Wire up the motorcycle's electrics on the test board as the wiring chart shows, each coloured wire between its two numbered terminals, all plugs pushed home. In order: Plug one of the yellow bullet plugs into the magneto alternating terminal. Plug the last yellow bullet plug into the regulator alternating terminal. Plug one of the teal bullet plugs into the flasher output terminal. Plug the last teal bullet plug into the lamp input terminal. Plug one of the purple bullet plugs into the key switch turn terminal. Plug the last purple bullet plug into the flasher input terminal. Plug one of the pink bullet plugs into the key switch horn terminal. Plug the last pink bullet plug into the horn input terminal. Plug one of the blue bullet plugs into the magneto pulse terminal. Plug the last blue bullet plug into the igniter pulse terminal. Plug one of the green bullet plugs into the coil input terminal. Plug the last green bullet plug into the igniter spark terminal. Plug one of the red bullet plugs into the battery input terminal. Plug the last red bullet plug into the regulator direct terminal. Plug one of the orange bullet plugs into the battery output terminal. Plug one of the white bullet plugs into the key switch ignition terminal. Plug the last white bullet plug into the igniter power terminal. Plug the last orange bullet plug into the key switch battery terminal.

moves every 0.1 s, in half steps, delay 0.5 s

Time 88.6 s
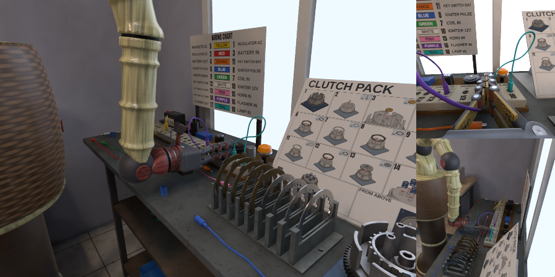C518 R509568428580509560560499420000e458458387

hold
hold
R488498503499500503513
R488490503
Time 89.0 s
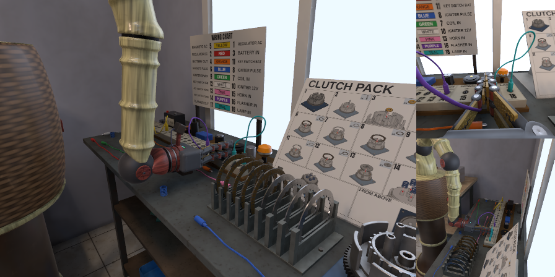C518 R509568427580509560560500420000e458458387

R492488501
R495490498
R490494493
R484496489
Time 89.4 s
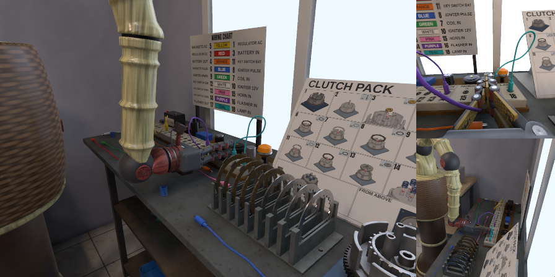C518 R509568428580509560560500420000e458458387

R478494484
R471494480
R468492477
R465492476
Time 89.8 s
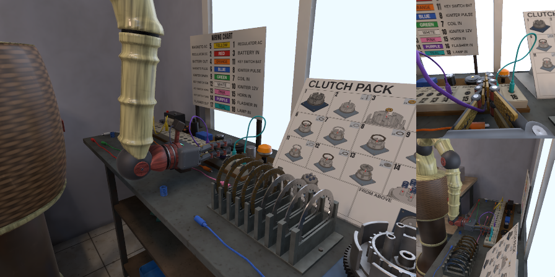C518 R508567428579510560560500420002e458455387

R465494476
R469494479
R478494484
R482496488
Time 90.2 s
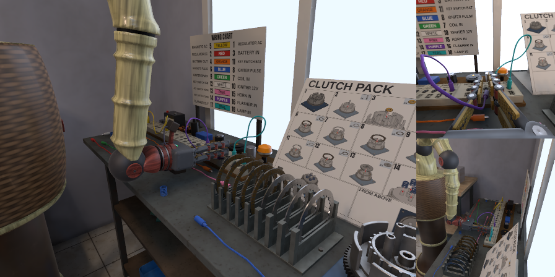C518 R504567425579511560560500420013e457455384

R489498494
hold
hold
hold
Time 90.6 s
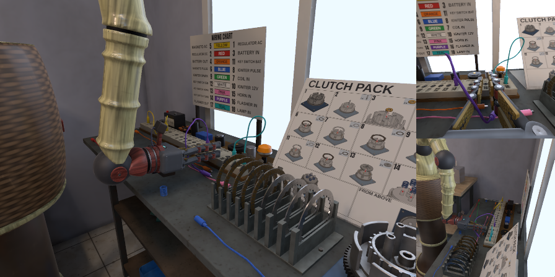C518 R498566420579511560560500420013e456455379

R496496502502494504537
R493496503504490509500
R490496507506480515500
R486496513507470521500
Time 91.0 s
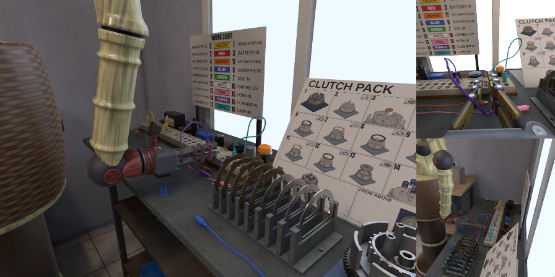C518 R496566419579510560560500420013e456455377

R482496514503460523500
R479496516497454523500
R473496514489450520500
R474496511483448516500
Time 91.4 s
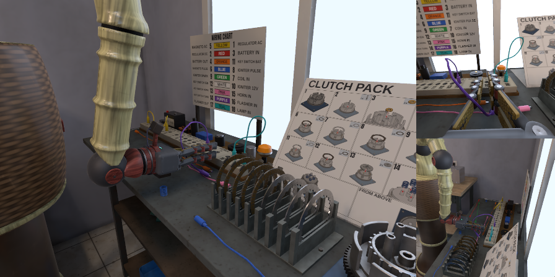C518 R495566419577512563563503422013e456454375

R473498508476446510500
R475498507472448506500
R475496502469450503500
R475496498466450502500
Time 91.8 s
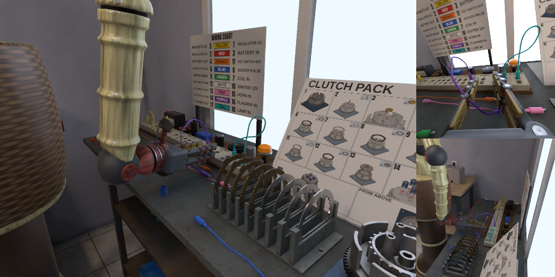C518 R492566422557520580578515440041e459447366

R478496494462450499500
R481498491459452496500
R484496489457454493500
R484496488458454490500
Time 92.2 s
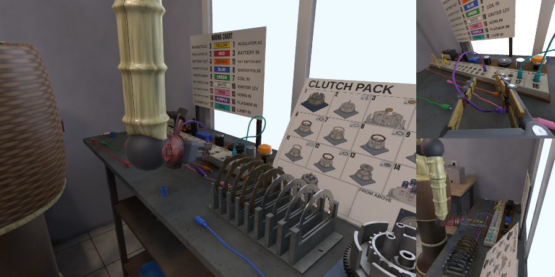C518 R487566424524536590594516468050e462436363

R486496484458454488500
R489496481458454488500
R494494481458454484500
R496494480459454481500
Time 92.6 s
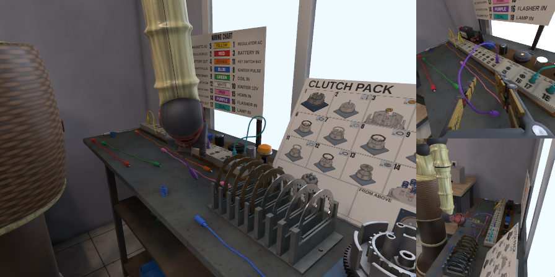C518 R483566422496558582599511497050e464423369

R497494479458454479500
R504492479459454477500
R506492480463452475500
R509490481466450471500
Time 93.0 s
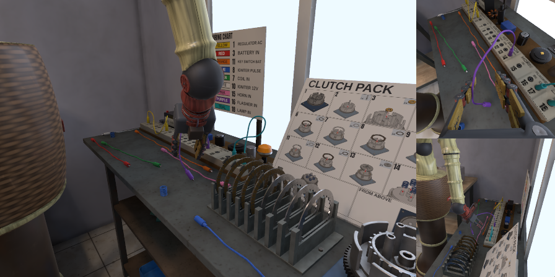C518 R481566419479579558596507526050e463411379

R512488484471450469500
R515486489476450469500
R514484492483454470500
R512482497486458473500
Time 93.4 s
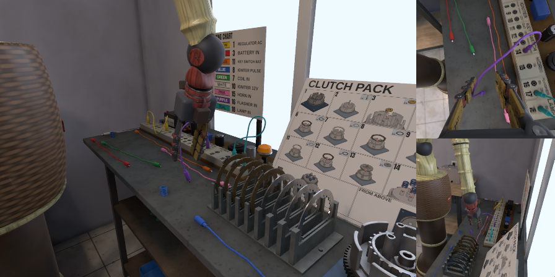C518 R481565414478594526585505553050e460402391

R509482500491468480500
R506484504496478486500
R503488503
R500494500499496498500
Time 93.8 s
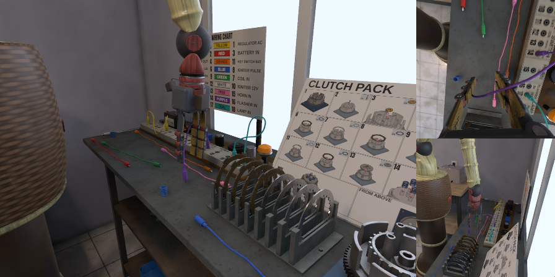C518 R484564410493600501563503578050e456395401

hold
hold
hold
hold
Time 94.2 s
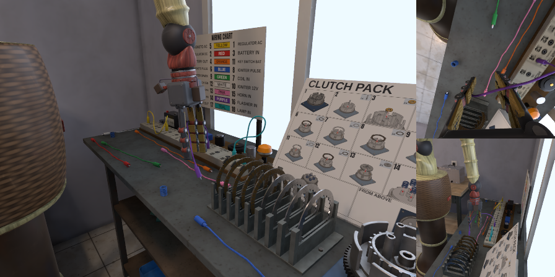C518 R486561410508600496543500590050e449392403

hold
R497496497
hold
R497496497
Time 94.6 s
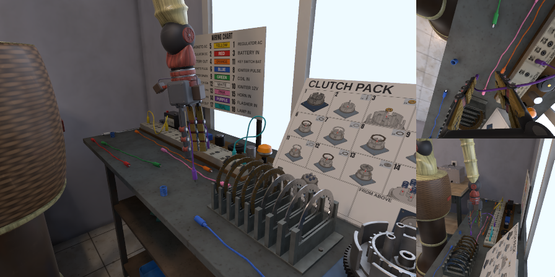C518 R486561411509599495542500591050e448392403

hold
hold
hold
hold
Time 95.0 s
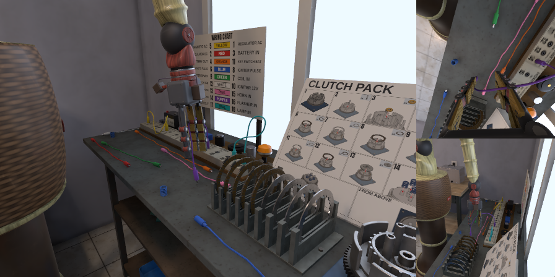C518 R486561410509599495542500591050e448392403

R497496499500506500510
R499496498500514500500
R499498498500528500500
R497498499500540500500
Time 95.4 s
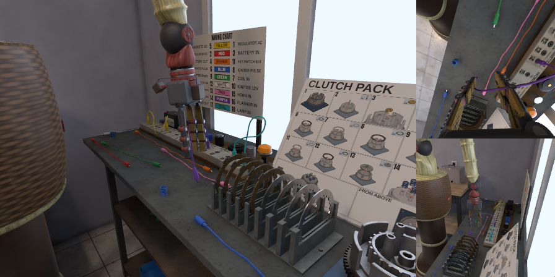C518 R486560410509599495542500591050e448392403

R496498500500552500500
R499496498499562498500
R499498498500566500500
R497498499502568499500
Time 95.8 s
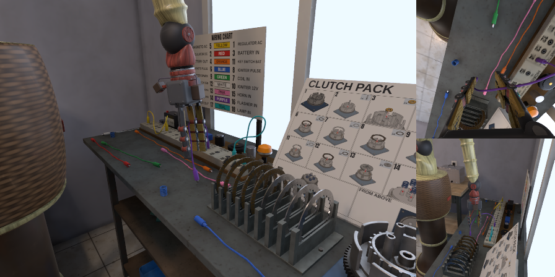C518 R486560410509599495546500589050e448392403

R497498499502568499500
R498498496499564498500
R499498498500556500500
R499496498500548500500
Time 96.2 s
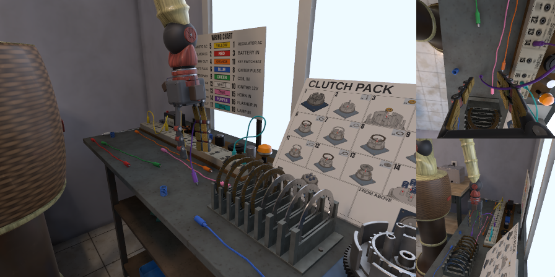C518 R486561410507599492573501568060e446393403

R497498499500534500500
R497498499500520500500
R497498499500510500500
hold
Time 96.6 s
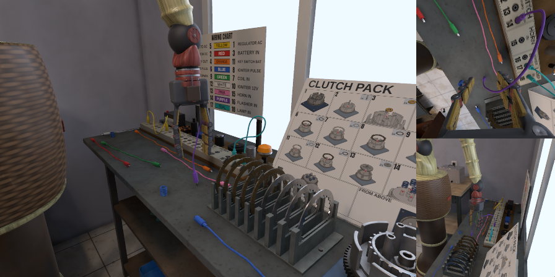C518 R486561409503599490596500527060e445395403

hold
hold
R498496496500496500500
R500494491500490500460
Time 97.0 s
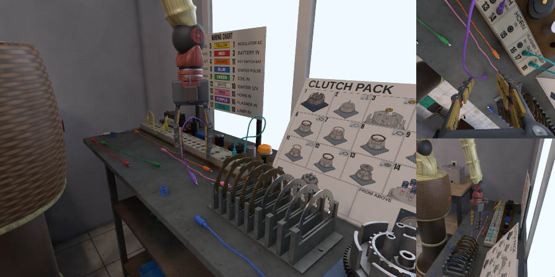C518 R486561409500599489600500501060e446396403

R502492486500474500500
R503494481499460498500
R505496481499442498500
R504500479500428500500
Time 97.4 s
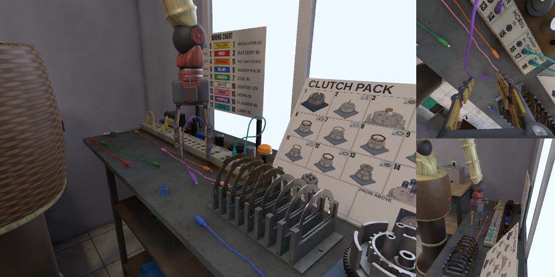C518 R486561409500599489600500499060e446396403

R506504478500422500500
R506508480500422500500
R505510482500434500500
R502512484500448500500
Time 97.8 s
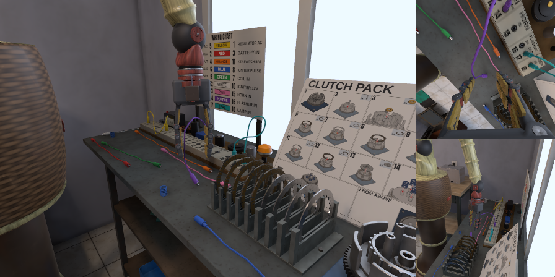C518 R487560407502599490599500516054e446395401

R501508487499466498500
R499506492499482498500
R498500496
hold
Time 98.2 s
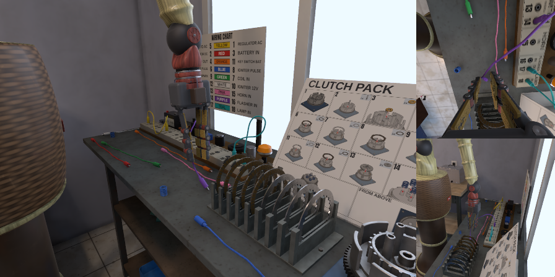C518 R488562403507599492577500563021e448395398

R498496501500500500500
hold
R497498499
hold
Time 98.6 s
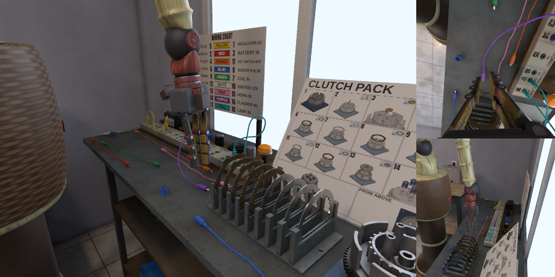C518 R489564400509599494558500582020e450396396

hold
R497508497500504500500
R496524495500510500500
R495544493500514500500
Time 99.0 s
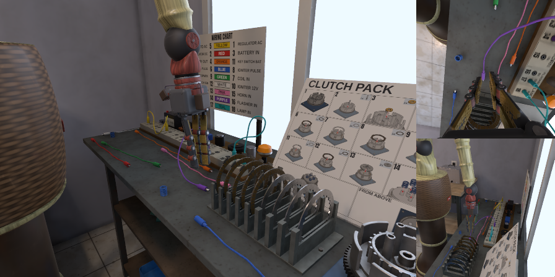C518 R489564400509599494557500582020e450396396

R495556493499516498500
R496554495499514498500
R497540497
R498520501
